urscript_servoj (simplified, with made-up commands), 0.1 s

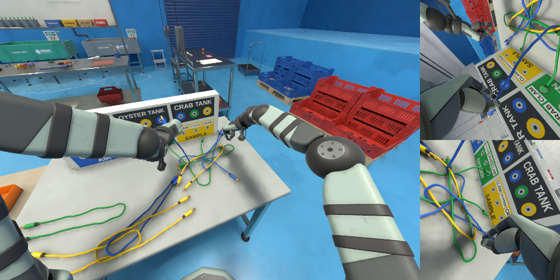R joints 111 5 52 50 28 -34 -81, 671 -23 911, 12 -6 -99, 49 87 1, 0, tips 12 35 104, 15 44 106, 6 37 57, -9 35 51. L joints 162 12 22 129 34 36 -64, 552 220 1042, 66 64 -39, -71 71 -3, 0, tips 13 -32 105, 13 -47 106, 6 -38 53, -9 -35 47. Torso joints 628. Base. Head 7 41. Camera 138 9 1368, 74 9 -66, 12 -99 0
right: servoj([1.9415, 0.0959, 0.9056, 0.8751, 0.4920, -0.5946, -1.4214])
right: rq_move(255)
right: set_thumb([0.012, 0.035, 0.104])
right: set_index([0.015, 0.044, 0.106])
right: set_middle([0.006, 0.037, 0.057])
right: set_ring([-0.009, 0.035, 0.051])
left: servoj([2.8207, 0.2096, 0.3874, 2.2465, 0.5901, 0.6321, -1.1145])
left: rq_move(255)
left: set_thumb([0.013, -0.032, 0.105])
left: set_index([0.013, -0.047, 0.106])
left: set_middle([0.006, -0.038, 0.053])
left: set_ring([-0.009, -0.035, 0.047])
set_torso([0.628])
set_base([0.000, 0.000, 0.0000])
set_head([0.1156, 0.7230])

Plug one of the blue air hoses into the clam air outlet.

right: servoj([1.8607, -0.0058, 0.8731, 0.7211, 0.4485, -0.6497, -1.4279])
right: set_thumb([0.013, 0.039, 0.103])
right: set_index([0.015, 0.041, 0.104])
right: set_ring([-0.008, 0.034, 0.051])
left: servoj([2.8217, 0.1357, 0.3981, 2.2309, 0.7113, 0.5680, -0.9504])
left: set_thumb([0.016, -0.057, 0.094])
left: set_index([0.018, -0.022, 0.094])
left: set_middle([0.006, -0.037, 0.053])
set_base([0.000, 0.000, 0.0002])
